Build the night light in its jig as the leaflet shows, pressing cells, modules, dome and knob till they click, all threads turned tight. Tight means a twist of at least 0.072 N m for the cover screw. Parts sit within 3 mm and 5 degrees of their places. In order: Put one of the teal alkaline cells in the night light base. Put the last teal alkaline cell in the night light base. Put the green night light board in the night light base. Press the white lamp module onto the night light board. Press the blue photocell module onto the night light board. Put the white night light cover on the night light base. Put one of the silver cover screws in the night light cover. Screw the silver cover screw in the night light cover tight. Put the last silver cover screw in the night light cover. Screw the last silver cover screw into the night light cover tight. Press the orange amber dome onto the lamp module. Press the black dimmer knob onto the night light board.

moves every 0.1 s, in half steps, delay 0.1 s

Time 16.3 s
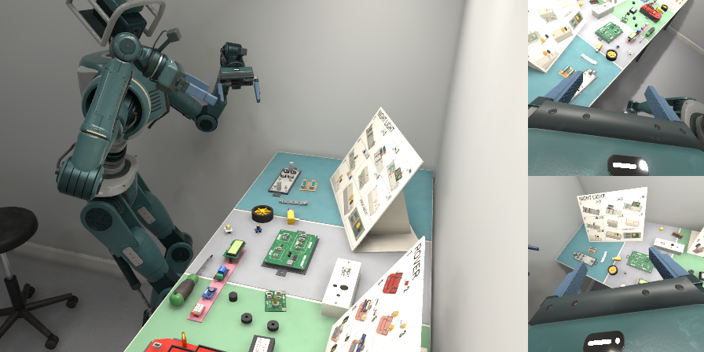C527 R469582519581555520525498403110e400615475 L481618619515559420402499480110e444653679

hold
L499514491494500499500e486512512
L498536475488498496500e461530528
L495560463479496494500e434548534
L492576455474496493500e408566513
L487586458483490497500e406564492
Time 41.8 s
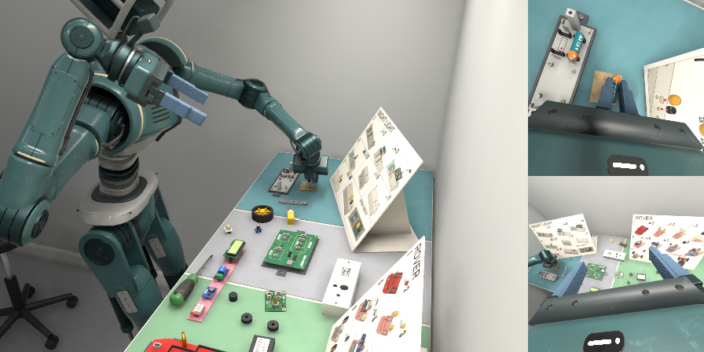C527 R476565440583555506508498400110e400598409 L540679597515581557597500476013e490612622

L501486504500532500500
L501488504500536500500e494478535
L500488504500536500500
L498490505500536500500
L498490505500538500500
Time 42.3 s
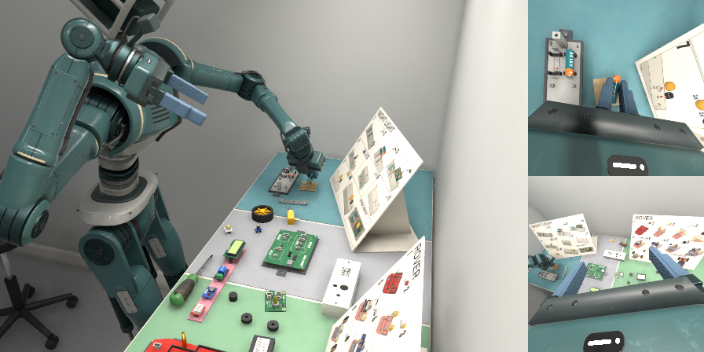C527 R476565440583555506508499400110e400598409 L540676598531581550585500448013e488607631

L498492505500538500500
L496492506500538500500
L496492506500538500500
L496492506500538500500
L496494506500536500500
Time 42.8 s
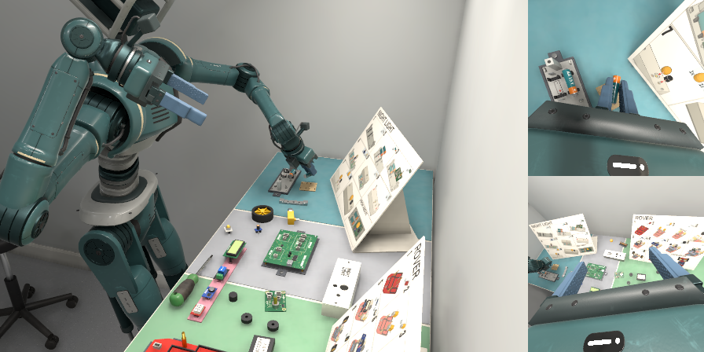C527 R475565440583555506508499400110e400598409 L539674599547581536562500421013e483603641

L494496507500536500500
L493496505500538500500
L493494505500538500500e474478536
L493494505499538498500e473476535
L493496505499538498500
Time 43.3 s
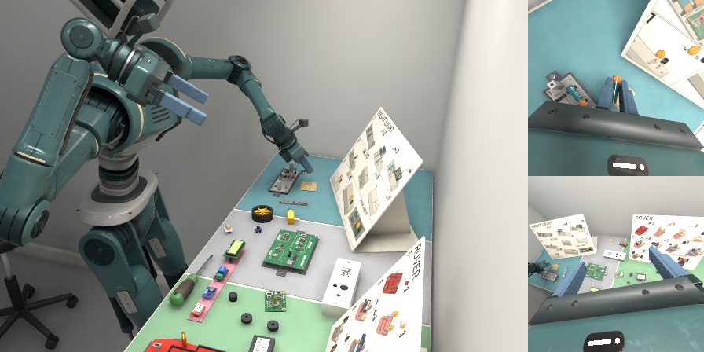C527 R475565440583555506508499400110e400598409 L537672600556581518531500405013e476599651

L491498506500538500500
L491498506500536500500
L491496506500536500500
L491496506500538500500
L491498506500538500500
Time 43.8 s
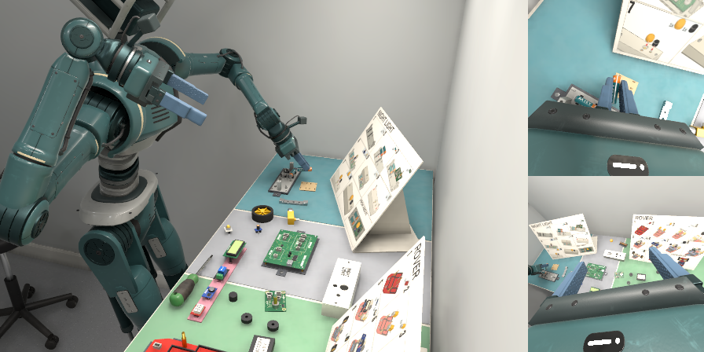C527 R476565440583555506508499400110e400598409 L535671602559581498497499400013e468595660

L490498506500538500500
L490498506500538500500
L490498506500538500500
L490498506500536500500e482476514
L490500506500538500500
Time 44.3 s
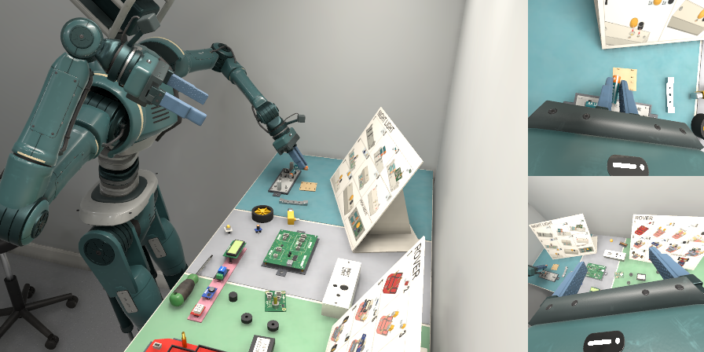C527 R475565440583555506508499400110e400598409 L532671603555581477462499407013e460591666

L489500504502538499500
L488500507502538499500
L486498508500538500500
L489498509500538500500e488494507
L488500507502538499500e485512506
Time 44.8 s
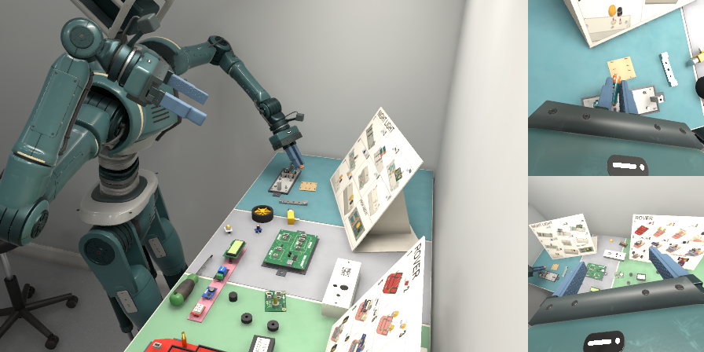C527 R475565440583555506508498400110e400598409 L529671605544581460433499425013e457585667

L485502506500538500500
L485500506499538498500
L485500506499540498500
L485500506500540500500
L486502508500540500500
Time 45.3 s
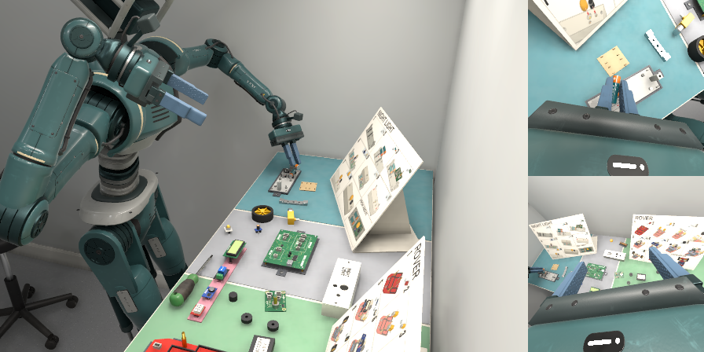C527 R475565440583555506508498400110e399598409 L525671607528581448412500453013e454588669

L486502508500538500500
L484502509500538500500
L484502509501538497500
L485504510501538497500
L487504510500538500500
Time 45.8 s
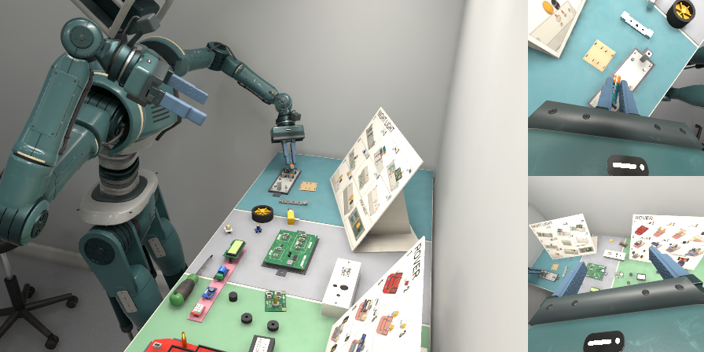C527 R475565440583555506508499400110e400598409 L521671610508580441401500486013e456590668

L487506510500538500500
L485506510500538500500
L485506510502538499500
L488508509502534499500e526502485
L490512508500528500500
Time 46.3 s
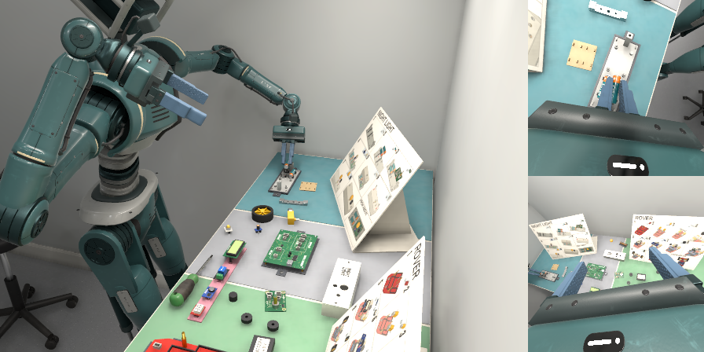C527 R475565440583555506508498400110e400598409 L517673612488581442402500521013e461592665

L496512506500518500500
L496516501
L498514501
L500508500500500500500
L502502499
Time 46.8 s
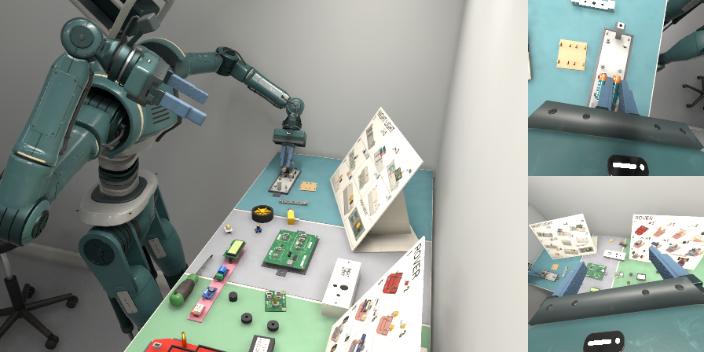C527 R475565440583555506508498400110e400598409 L516676614481580444405500532013e465594662

hold
L500500500
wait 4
L497504499
L496506500501502502500
L496506500
L497506499
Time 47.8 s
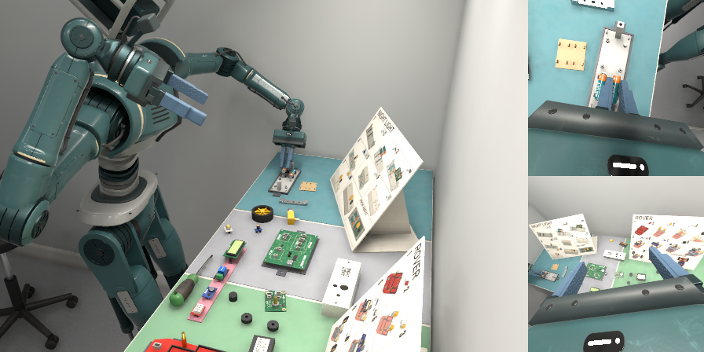C527 R475565440583555506508499400110e400598409 L516677613481580444405500532013e465594662

L500508500502500499500
L500510500
L500512500
L500512500
L500510500
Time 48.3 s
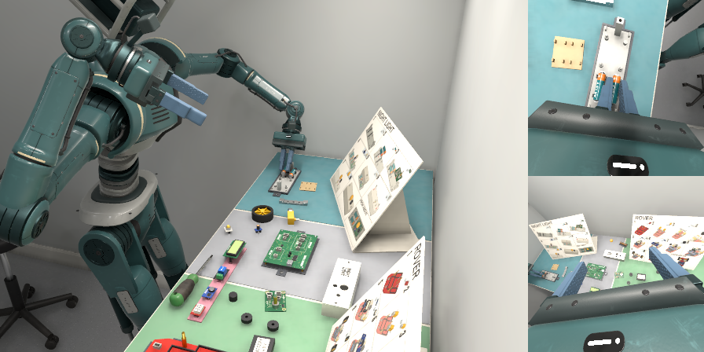C527 R475565440583555506508499400110e400598409 L516679613480581445406499533013e466595662

L498512501
L498514501
L496516501
L496518501
L496518501
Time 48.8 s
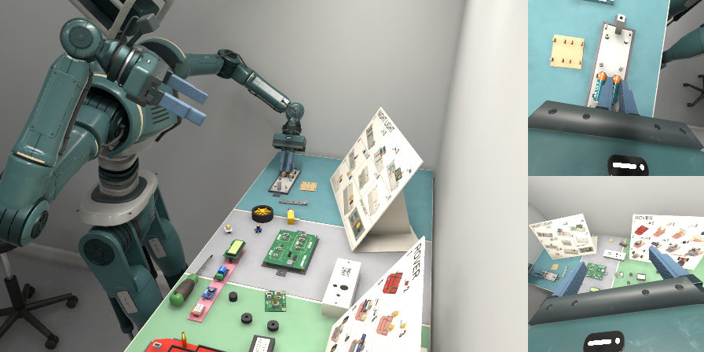C527 R475565440583555506508499400110e400598409 L516681613481581444405500533013e466596661

L494520502503500501500
L494524502
L493528503
L501502502
hold
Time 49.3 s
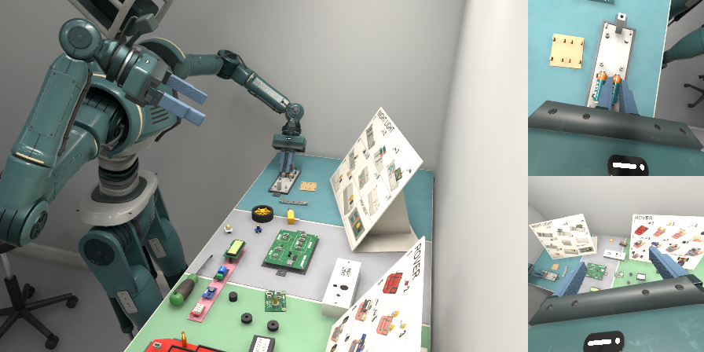C527 R475565440583555506508499400110e400598409 L516681613481581444405500532013e466596661

hold
hold
hold
hold
L501500502502500499510
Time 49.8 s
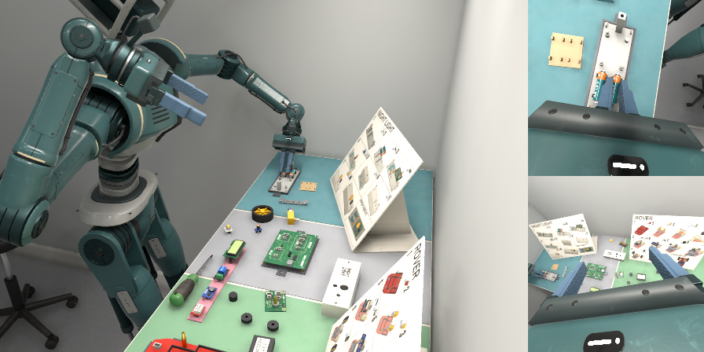C527 R475565440583555506508498400110e400598409 L516681613480581445405499532013e466596661

L499500503502500499504
L499494503
L500482500
L500468494
L499452481504498499500
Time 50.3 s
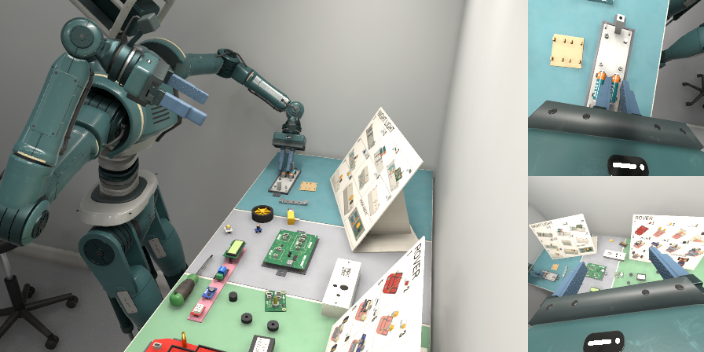C527 R476565440583555506508498400110e400598409 L516679613480582445405499532017e465595662

L496446463504494500500
L493446440504492500500
L491452419502490499500
L489458403500490500500e514480492
L487466398500490500500
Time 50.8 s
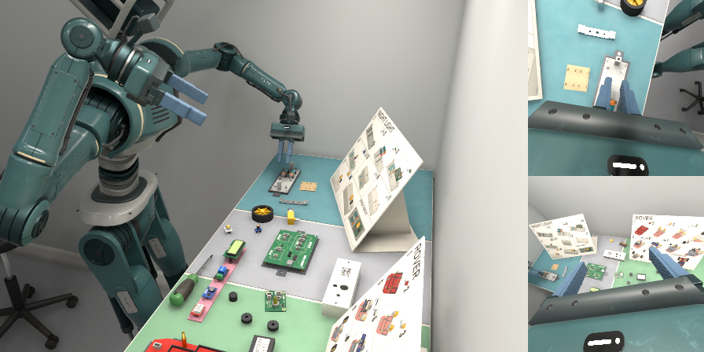C527 R475565440583555506508498400110e400598409 L514666599485583447403499526017e464590664

L487472393500488500500
L486478391500488500500
L488482390498488501500
L488486389498488501500e549488456
L488488389498488501500e554488446
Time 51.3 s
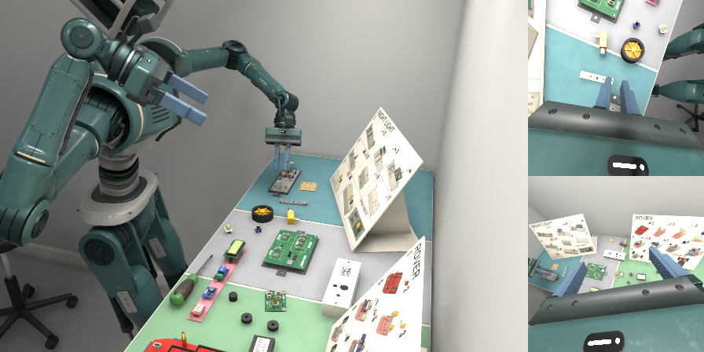C527 R475565440583555506508498400110e400598409 L511659570490583445401499516017e473587657

L488490389496488500500e553488440
L488492390494488500500e551492434
L488494390494488500500e551490428
L488496389494488500500
L489498386492488501500
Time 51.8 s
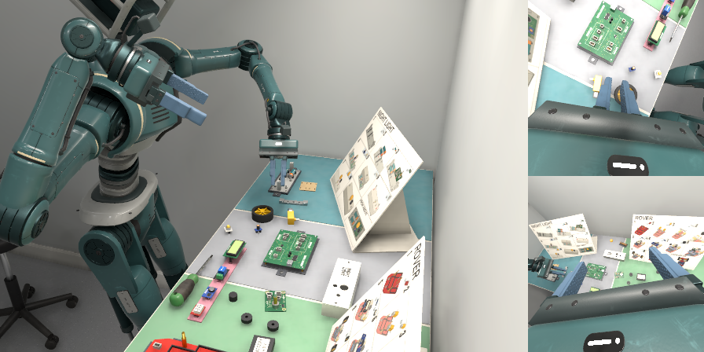C527 R475565440583555506508498400110e400598409 L508657540496581441400499505017e487584640

L488500389491488499500
L488504389491488499500
L489504388489488500500
L489506388487488499500
L490508390487488499500
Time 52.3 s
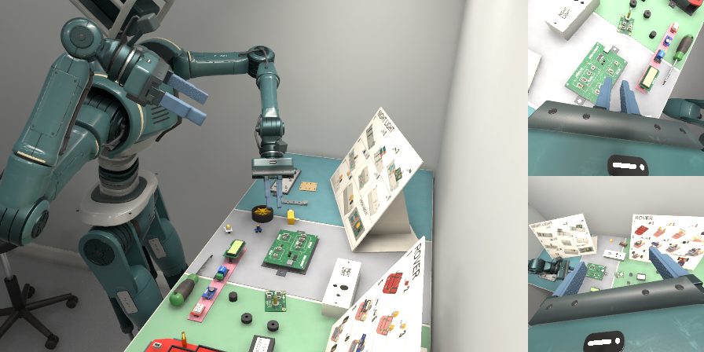C527 R475565440583555506508498400110e400598409 L506657509503576435400499495017e497584616

L490512390487488499500e504548414
L490514390484488498500e496562420
L492518393484488498500e487574425
L494524399484488498500e477582427
L496528409486488497500e469582435
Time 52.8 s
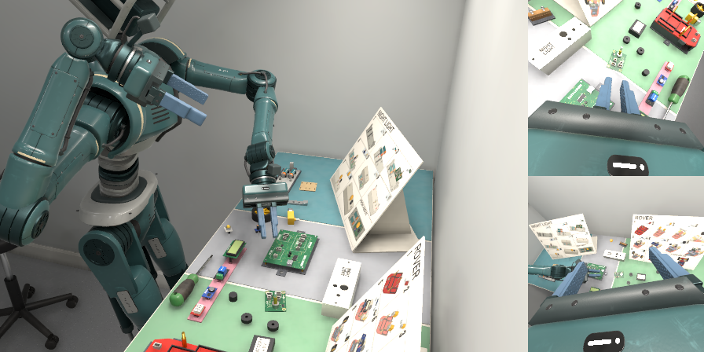C527 R475565440583555506508498400110e400598409 L502661480511566426401500485017e498598594

L496532426485488495500e465582450
L500536446483488496500e463580467
L503536469486490497500
L506530487490492497500
L505522496493496499500
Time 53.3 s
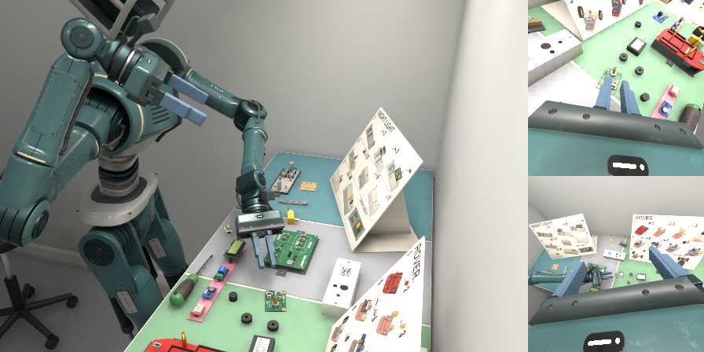C527 R476565440583555506508498400110e400598409 L501669464519556419403500477017e489617581

L502516499
hold
L501504502
hold
hold
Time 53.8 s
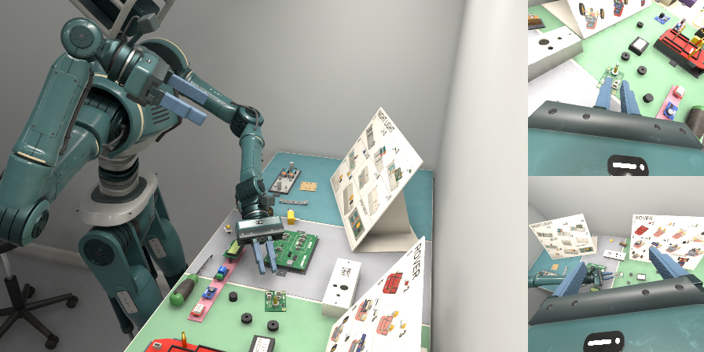C527 R475565440583555506508498400110e400598409 L502672464520554418403500476017e487622581

L500500500
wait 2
L504502488500500500505
L507504474
L511504457
L513508445
L513514445499500498500
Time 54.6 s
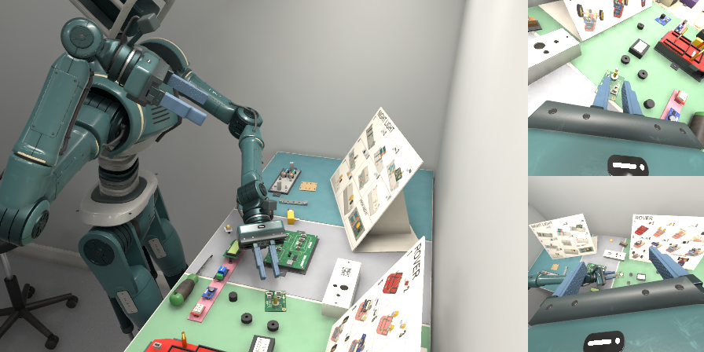C527 R475565440583555506508498400110e400598409 L503673459520554418403500476022e486621575

L512520454
L509522473
L506520487
L503518497
L500512500
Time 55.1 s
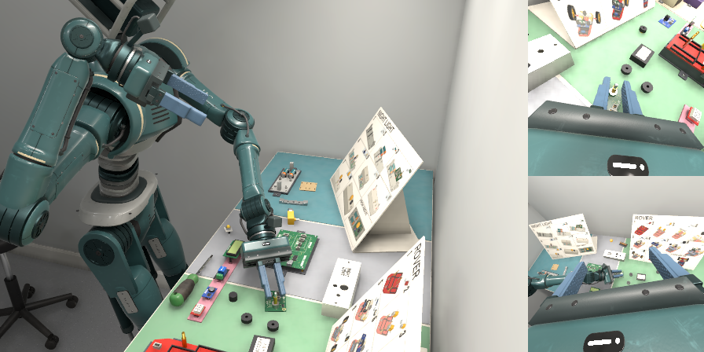C527 R475565440583555506508498400110e400598409 L506678449521553418403500476022e480618561

L500506500
L500504500
hold
hold
L500500500
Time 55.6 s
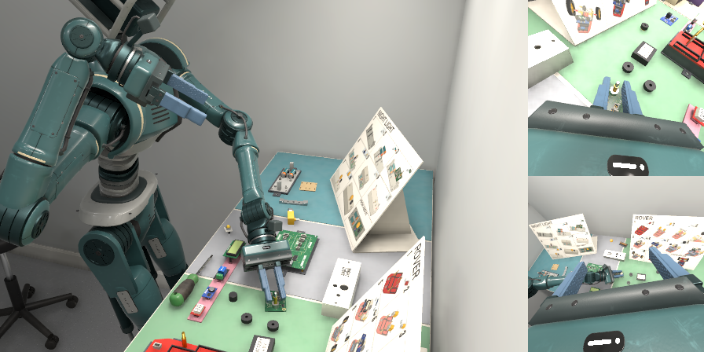C527 R475565440583555506508498400110e400598409 L506680449521553418403500476022e479618560

hold
hold
L500500500500500500478
hold
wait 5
Le495512504
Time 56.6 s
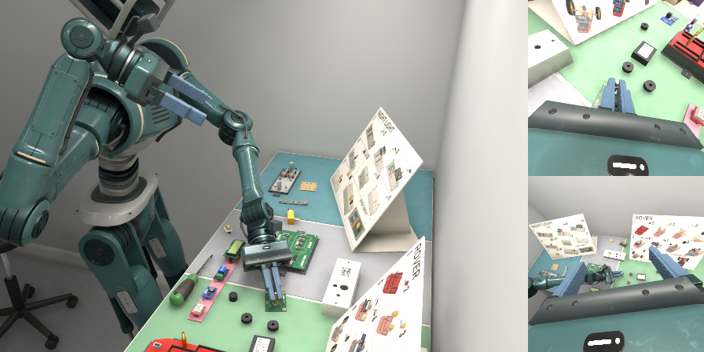C527 R475565440583555506508499400110e400598409 L506680449521554418403500476006e479618560

hold
Le489526509
Le484532509
L500498500e482530509
L500486500
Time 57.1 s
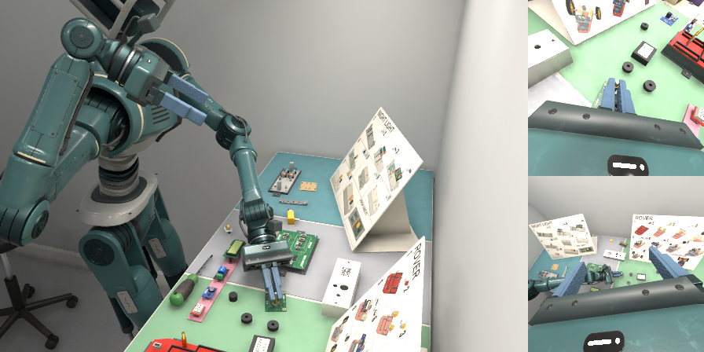C527 R476565440583555506508498400110e400598409 L506680449521554418403500476006e477623562

L498474501500498500500
L500458504500492500500
L503446512498484501500
L507436534498480501500
L508434557500480500500
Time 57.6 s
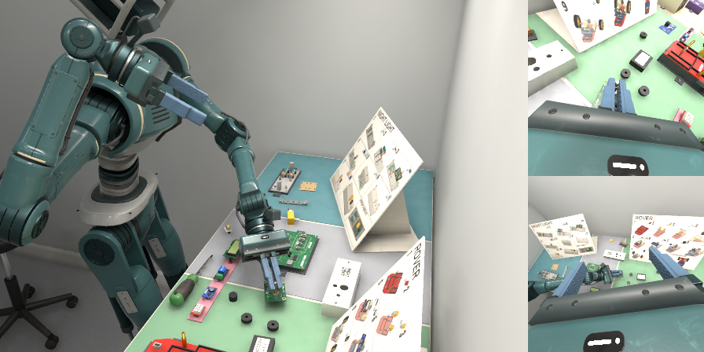C527 R476565440583555506508499400110e400598409 L506671450525553419405500470006e477628566

L511438580499480498500
L510446595500482500500
L509456604500486500500
L507466609500488500500e513508596
L508474611500490500500
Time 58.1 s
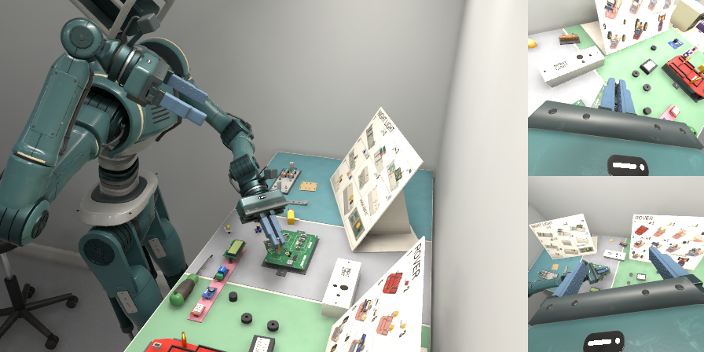C527 R475565440583555506508499400110e400598409 L509656472539553425411500454006e479634587

L508478611500492500500
L506484612
L506488612501498502500
L507490614e489474612
L506494612501502502500e484462616
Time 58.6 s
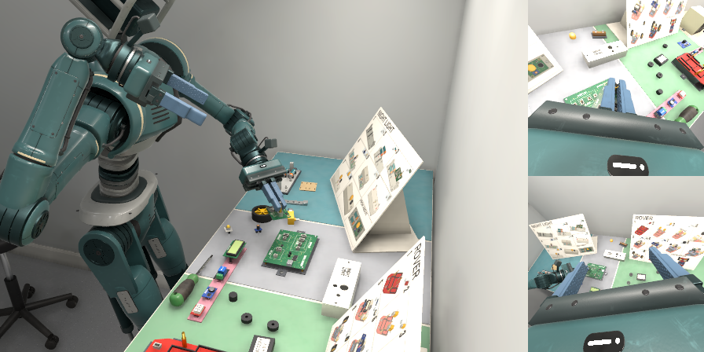C527 R475565440583555506508499400110e400598409 L511649502545553428415500448006e478634615

L506498612500506500500e473456616
L506500612500510500500e462454614
L504502613500512500500
L504504611500516500500
L505506604500516500500
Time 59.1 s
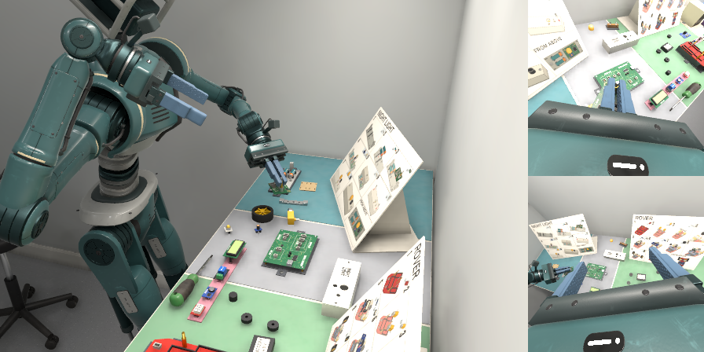C527 R476565440583555506508499400110e400598409 L512648532540553425412500453006e470622645

L505508597501516502500
L505510587501516502500
L505510576500516500500
L504510569500514500500e463478530
L503512572500516500500e452504526
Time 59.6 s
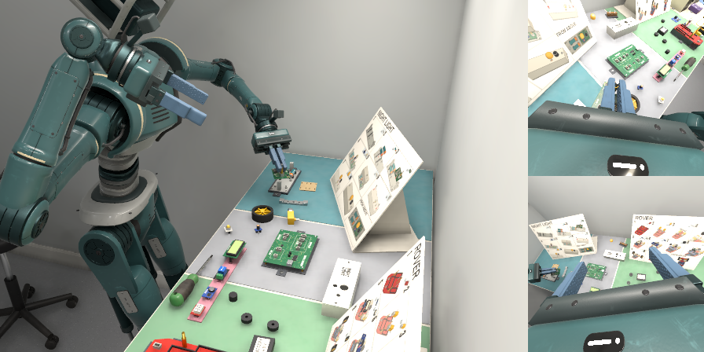C527 R475565440583555506508499400110e400598409 L513651557528553420406500466006e460603663

L501520584500522500500
L499526595499528498500
L499534600499530498500
L501544592499532498500
L500554575499532498500
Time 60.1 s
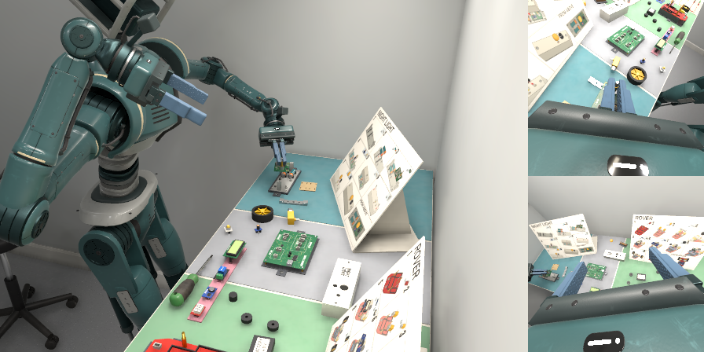C527 R475565440583555506508498400110e400598409 L513657580512553416401500486006e449603668

L497558553499528498500
L498554527500518500500
L499544509
L500530500502502499500
L500518500
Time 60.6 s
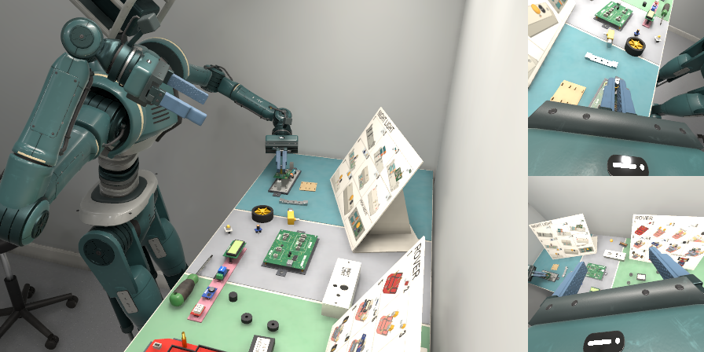C527 R476565440583555506508499400110e400598409 L512670593495552415400500506006e452610665

L500510500
hold
hold
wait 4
L499500498
L500504496
